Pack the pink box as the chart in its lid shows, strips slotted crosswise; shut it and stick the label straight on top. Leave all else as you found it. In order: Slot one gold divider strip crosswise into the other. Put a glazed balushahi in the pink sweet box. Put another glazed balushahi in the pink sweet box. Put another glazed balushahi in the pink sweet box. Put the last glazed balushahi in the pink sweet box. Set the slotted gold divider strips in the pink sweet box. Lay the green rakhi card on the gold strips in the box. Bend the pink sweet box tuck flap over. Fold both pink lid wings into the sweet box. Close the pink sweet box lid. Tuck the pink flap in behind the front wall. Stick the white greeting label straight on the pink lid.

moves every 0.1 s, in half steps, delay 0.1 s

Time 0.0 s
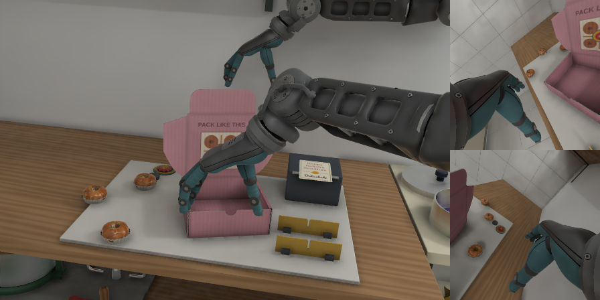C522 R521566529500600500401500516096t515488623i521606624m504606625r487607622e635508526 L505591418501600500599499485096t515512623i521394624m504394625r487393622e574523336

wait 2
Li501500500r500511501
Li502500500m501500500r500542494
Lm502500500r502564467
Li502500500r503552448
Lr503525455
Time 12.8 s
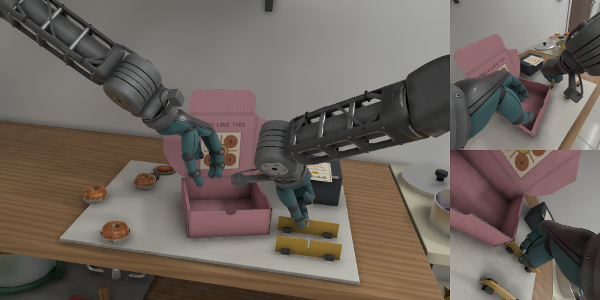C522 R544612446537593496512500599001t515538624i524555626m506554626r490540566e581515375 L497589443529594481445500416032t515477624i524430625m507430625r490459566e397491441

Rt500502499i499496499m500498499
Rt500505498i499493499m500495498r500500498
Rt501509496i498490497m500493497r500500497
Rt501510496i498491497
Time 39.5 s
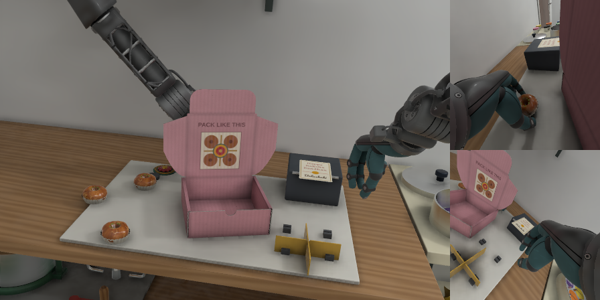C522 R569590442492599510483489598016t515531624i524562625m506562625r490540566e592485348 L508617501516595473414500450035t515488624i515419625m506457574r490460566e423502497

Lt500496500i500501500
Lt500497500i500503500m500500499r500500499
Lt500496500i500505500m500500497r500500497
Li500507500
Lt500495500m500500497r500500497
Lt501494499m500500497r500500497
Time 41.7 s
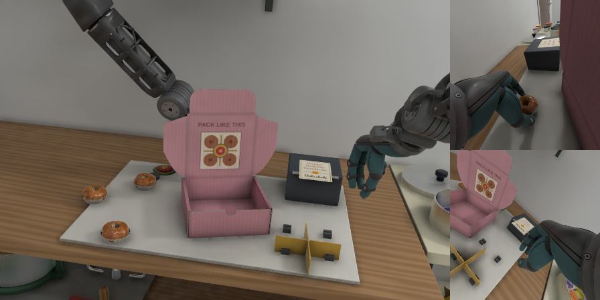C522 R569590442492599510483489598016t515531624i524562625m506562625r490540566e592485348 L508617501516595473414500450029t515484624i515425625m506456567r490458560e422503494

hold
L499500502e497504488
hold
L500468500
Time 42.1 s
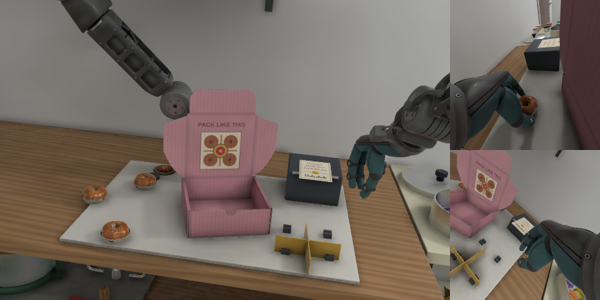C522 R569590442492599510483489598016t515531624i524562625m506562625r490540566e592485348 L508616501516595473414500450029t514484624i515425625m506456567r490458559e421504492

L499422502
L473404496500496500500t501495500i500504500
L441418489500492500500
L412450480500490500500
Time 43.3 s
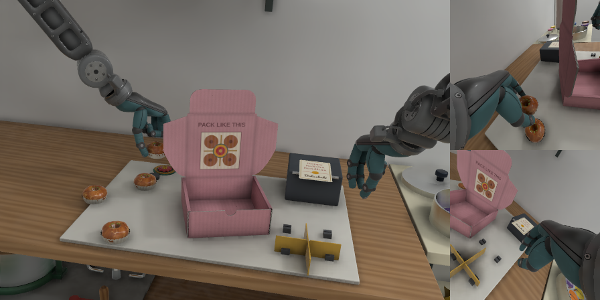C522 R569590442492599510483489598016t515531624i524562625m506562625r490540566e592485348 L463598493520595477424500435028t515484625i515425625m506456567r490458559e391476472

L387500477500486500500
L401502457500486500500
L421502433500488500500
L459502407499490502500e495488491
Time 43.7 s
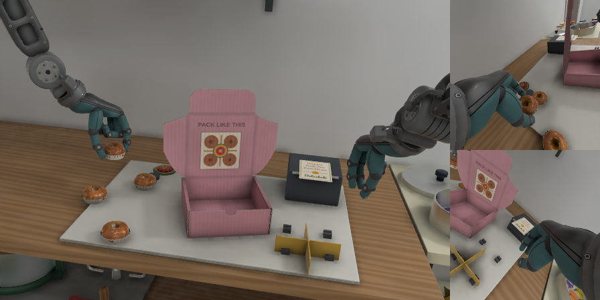C522 R569590442492599510483489598016t515531624i524562625m506562625r490540566e592485348 L441597487523595479431500427028t515484625i515425625m506456567r490458559e388468470

L494500394499492502500
L520500388
L525500384500496500500
L529500388500496500500
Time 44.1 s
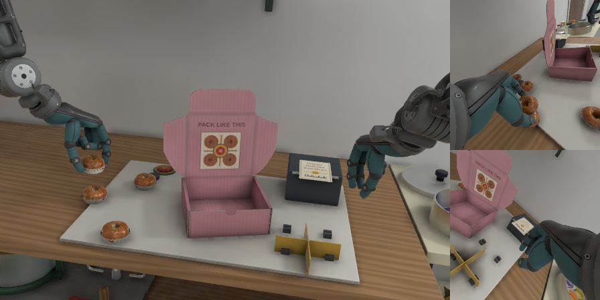C522 R569590442492599510483489598016t515531624i524562625m506562625r490540566e592485348 L437598466523595480435500424028t515484625i515425625m506456567r490458559e387467467

L534500392500494500500
L560500417
L586500451500496500500
L607500492500496500500
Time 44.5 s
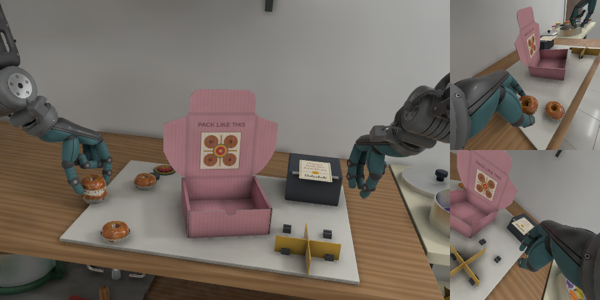C522 R569590442492599510483489598016t515531624i524562625m506562625r490540566e592485348 L444598445524595481438500421028t515484625i515425625m506456567r490458559e387472459

L613500512500496500500
L614498521
L612498525500498500500
L612500525500496500500
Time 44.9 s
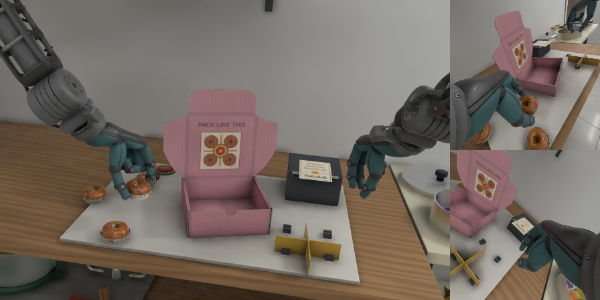C522 R569590442492599510483489598016t515531624i524562625m506562625r490540566e591485348 L467598445525595481440500420028t515484625i515425625m506456567r490458559e390480452

L614500526500496500500
L615498524500496500500
L612498525
L608500523500498500500
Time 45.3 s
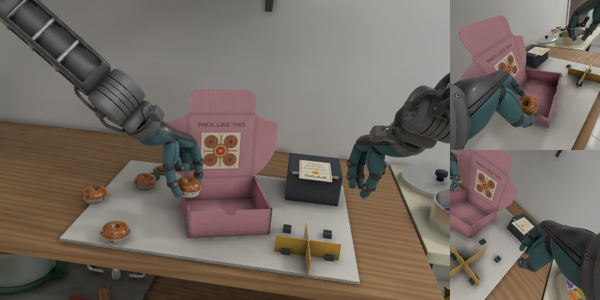C522 R569590442492599510483489598016t515531624i524562625m506562625r490540566e591485348 L491598450525595482443500418028t515484625i515425625m506456567r490458559e397492445

L603500521500498500500
L577500515
L541500508499498502500
L512500503
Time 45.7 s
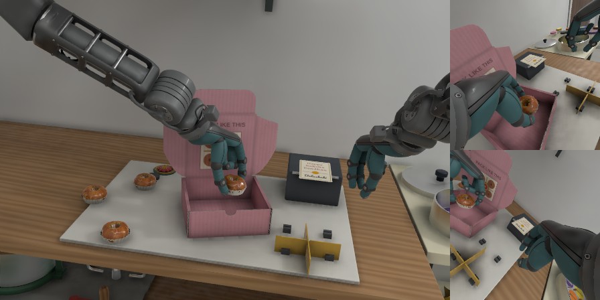C522 R569590442492599510483489598016t515531624i524562625m506562625r490540566e591485348 L511598454526595482444500417028t515484625i515425625m506456567r490458559e407505445

hold
L502498501501500498500t499496499
hold
hold
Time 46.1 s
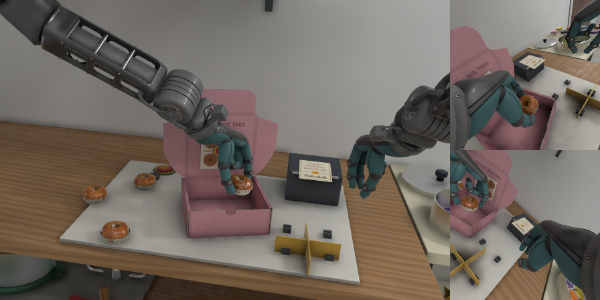C522 R569590442492599510483489598016t515531624i524562625m506562625r490540566e592485348 L513598454525595482444500417028t515484624i515425625m506456567r490458559e408506445

L504526495500502500500
L511550490500504500500
L514558489
L510550492500502500500
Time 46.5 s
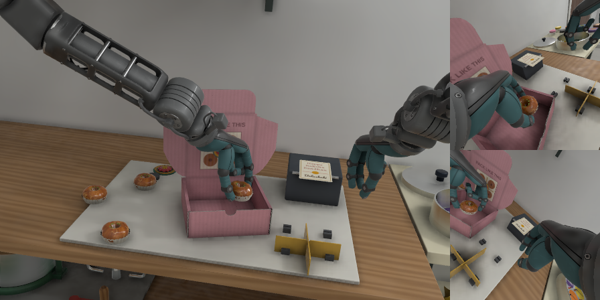C522 R569590442492599510483489598016t515531624i524562625m506562625r490540566e592485348 L514603453525595482443500418028t514484624i515425625m506456567r490458559e411508444

L507548494
L506544496
L506528496
hold
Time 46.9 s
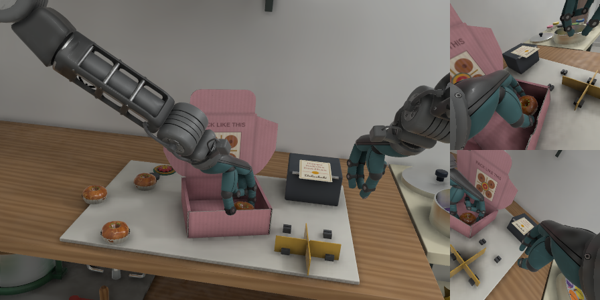C522 R569590442492599510483489598016t515531624i524562625m506562625r490540566e591485348 L516613452525595482442500418028t514484624i515425625m506456567r490458559e417512441

hold
hold
L499502502
L499508502
L501512503t501496500
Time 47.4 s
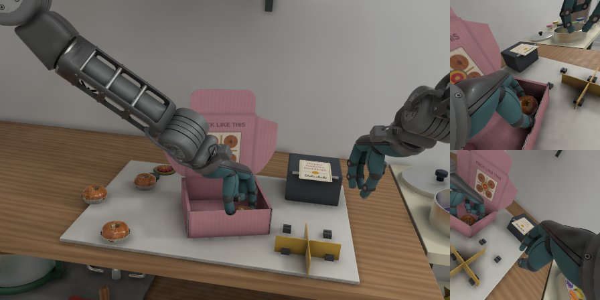C522 R569590442492599510483489598016t515531624i524562625m506562625r490540566e592485348 L516614452525595482442500418028t514484624i515425625m506456567r490458559e418513441

L502512501
L500510500
L498512499t501494500i501505500
L500500500
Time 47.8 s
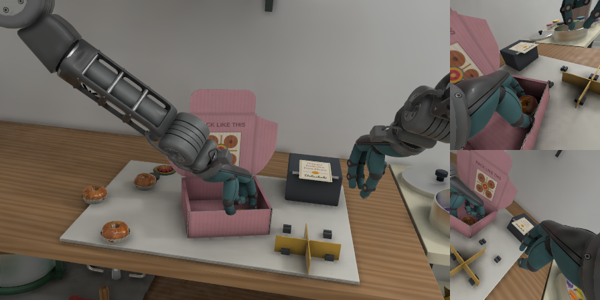C522 R569590442492599510483489598016t515531624i524562625m506562625r490540566e592485348 L516616452525595482442500418028t514484624i515425625m506456567r490458559e419514441

hold
hold
hold
hold
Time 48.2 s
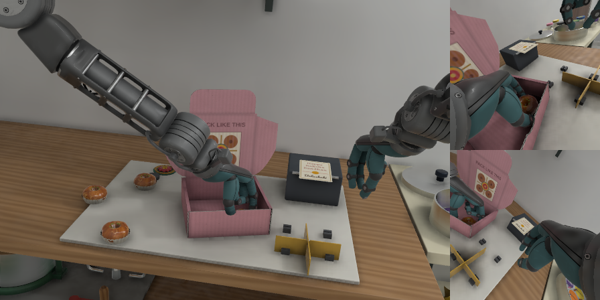C522 R569590442492599510483489598016t515531624i524562625m506562625r490540566e592485348 L516616452525595482442500418027t515483625i515425626m506456567r490458559e419514441

hold
Lt500497499i500504499
L498500499t500499500i500501500
Lt500501500i500499500
Lt500503500i500496500
Lt500505500i500494500
Lt500508500i500492500m500500503r500501503
Lt500505500i500495500m500500505r500501505
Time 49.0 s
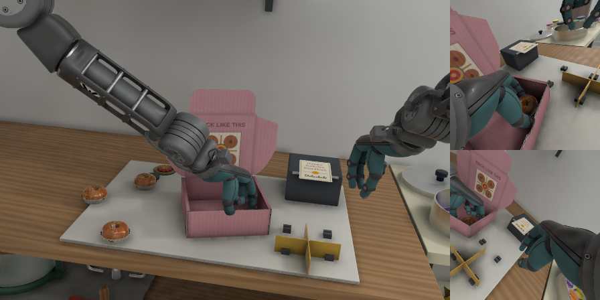C522 R569590442492599510483489598016t515531624i524562625m506562625r490540566e592485348 L516616452525595482442500418032t515486624i515421626m506456567r490458559e419514441

Li500498500m500500505
Lt500499500m500500504r500501504
Li500501500
L499494502
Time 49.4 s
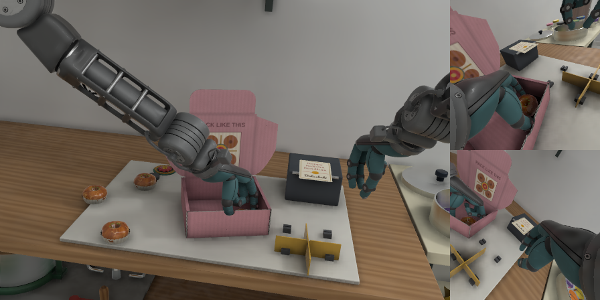C522 R569590442492599510483489598016t515531624i524562625m506562625r490540566e592485348 L516616452525595482442500418039t515490624i515417626m506457573r490459565e419514441

L497476501500498500500
L495452502
L491430505
L480424506502502501500
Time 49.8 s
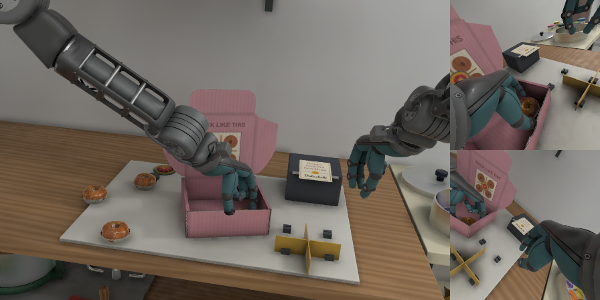C522 R569590442492599510483489598016t515531624i524562625m506562625r490540566e592485348 L516611452525595482443500418037t515489624i515417626m506457574r490460566e416512442

L453432503507506503500
L425450496512512508500
L402472493517516512500
L392490490519518515500
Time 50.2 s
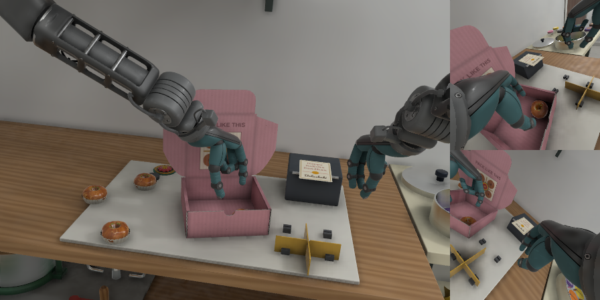C522 R569590442492599510483489598016t515531624i524562625m506562625r490540566e592485348 L507598453522596486440502420037t515489624i515417626m506457574r490460566e405502446

L388500486519518515500
L387502488519518515500
L387502488519518515500
L387500492521520516500
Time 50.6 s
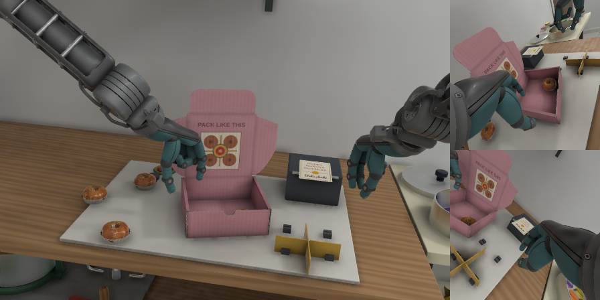C522 R569590442492599510483489598016t515531624i524562625m506562625r490540566e592485348 L483596451510599497430505429037t515489624i515417626m506457574r490460566e395489450

L389500502521522516500
L398502522523522517500
L426502556523520517500
L451502588522520519500
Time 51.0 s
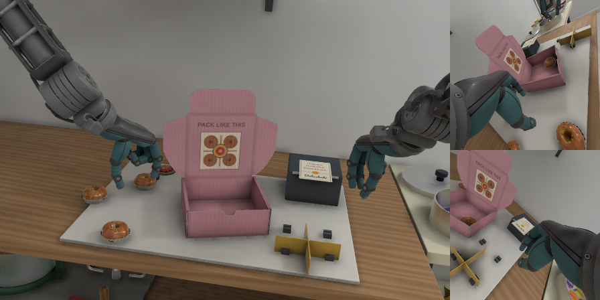C522 R569590442492599510483489598016t515531624i524562625m506562625r490540566e592485348 L460596453500599512419507442037t515489624i515417626m506457574r490460566e389478455

L471502608520520518500
L482502611521520516500
L505510604521520516500
L525524590519518515500
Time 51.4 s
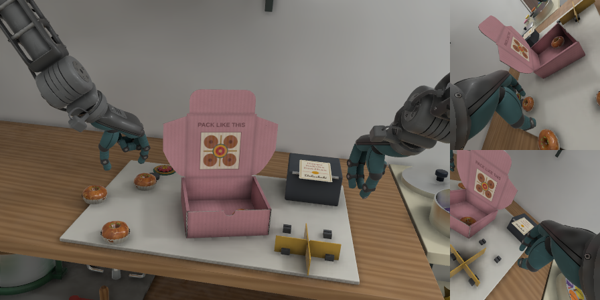C522 R569590442492599510483489598016t515531624i524562625m506562625r490540566e592485348 L453597473491596527411504455037t515489624i515417626m506457574r490460566e388474461

L540550562515514511500
L539564531509510509500
L526550510
L508526502
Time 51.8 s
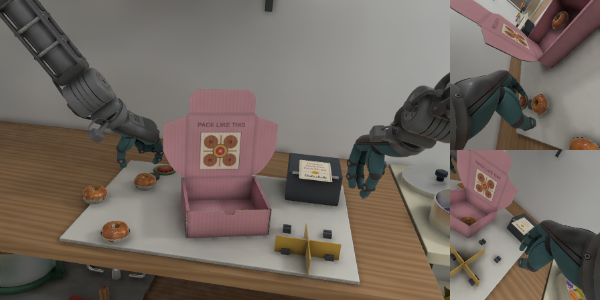C522 R569590442492599510483489598016t515531624i524562625m506562625r490540566e591485348 L459605487486591539406501465037t515489624i515417626m506457574r490460566e393485459

L497508501502500501500
hold
hold
hold
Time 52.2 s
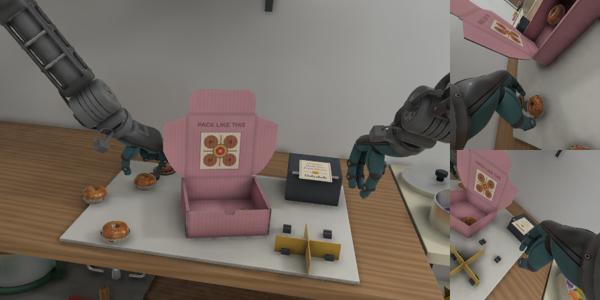C522 R569590442492599510483489598016t515531624i524562625m506562625r490540566e592485348 L460609488486590540406500466037t515489624i515417626m506457574r490460566e395489458

L500502500t500504500i500495500
L500506500
L502508501
L499510502
L499510502
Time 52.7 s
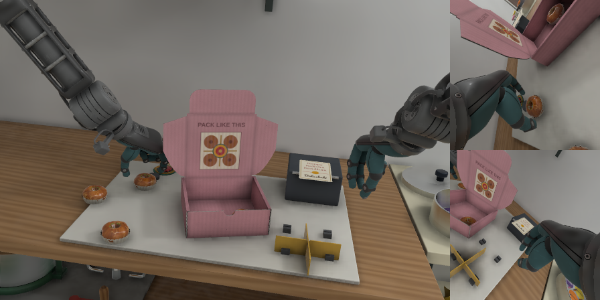C522 R569590442492599510483489598016t515531624i524562625m506562625r490540566e592485348 L460610488486590540406500466043t515493624i515413626m506457574r490460566e395489458

L500512500
L501512498
L503512499
L500510500
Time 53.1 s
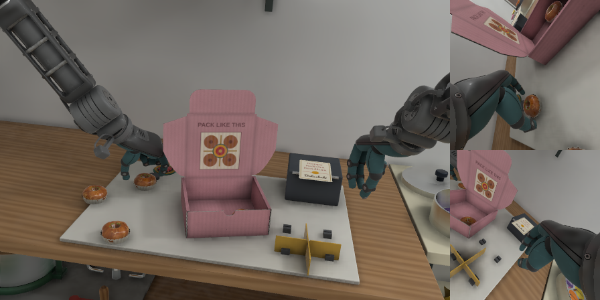C522 R569590442492599510483489598016t515531624i524562625m506562625r490540566e592485348 L460612488486590540406500466043t515493624i515413626m506457574r490460566e396491457

L499510502
L500510500
L502512501
L500512500
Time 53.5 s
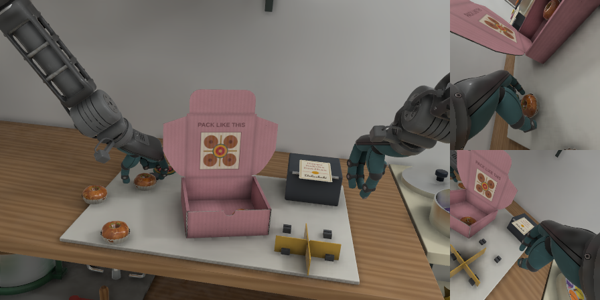C522 R569590442492599510483489598016t515531624i524562625m506562625r490540566e592485348 L460614488486590540406500466043t515493624i515413626m506457574r490460566e397493457

L499510502
L500510500
L500512500
L501512498
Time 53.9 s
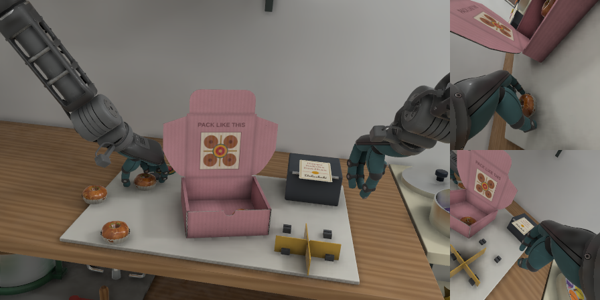C522 R569590442492599510483489598016t515531624i524562625m506562625r490540566e592485348 L460616488486590540406500465043t515493624i515413626m506457574r490460566e398494456

L500500500
L497498501t502500500
hold
hold
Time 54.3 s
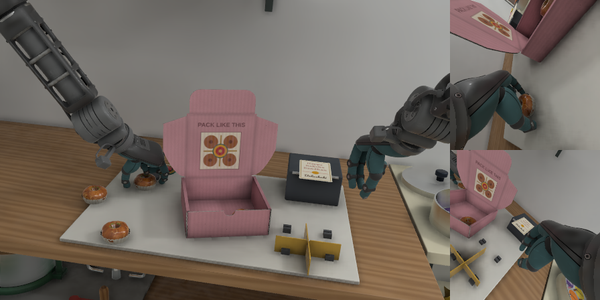C522 R569590442492599510483489598016t515531624i524562625m506562625r490540566e592485348 L460617488485590540406500465044t514493624i515412626m506457574r490460566e398495456

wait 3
Lt501501500
L500498500
hold
hold
Lt499500500
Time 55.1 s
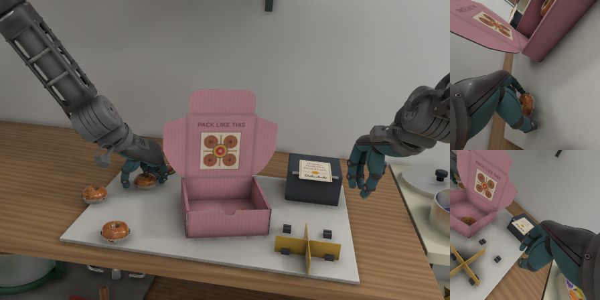C522 R569590442492599510483489598016t515531624i524562625m506562625r490540566e592485348 L460616488486590540406500466044t516494624i515412626m506457574r490460566e398494456

Lt499495500i500504500
hold
Lt500495500
Lt500496500i500504500
Lt500496500i500504500
Li500504500
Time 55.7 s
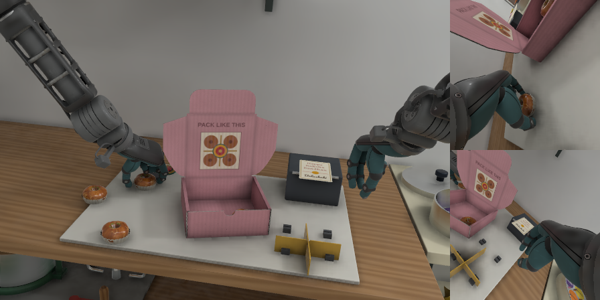C522 R569590442492599510483489598016t515531624i524562625m506562625r490540566e592485348 L460616488486590540406500466036t515488624i515418626m506457574r490460566e398494456

Lt500497500i500505500
Lt500497500i500505500
Lt500499500i500502500
Lt500495500i500504500m500500498r500500498
Lt501495500m500500497r500500497
Lt501493499i501505499m500500497
Li501506499m500500497r500500497
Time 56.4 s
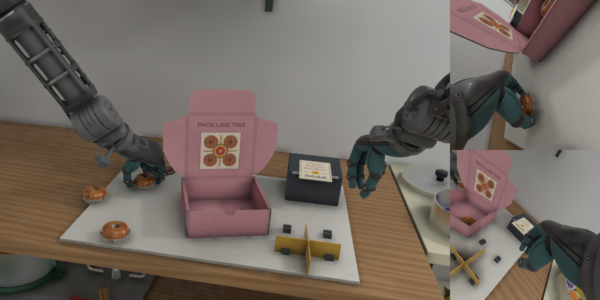C522 R569590442492599510483489598016t515531624i524562625m506562625r490540566e592485348 L460616488486590540406500466032t515486624i515421626m506457572r490460564e398494456

Lm500500497
Lt500495500m500500497r500499498
L500492500r500499498
L500454500
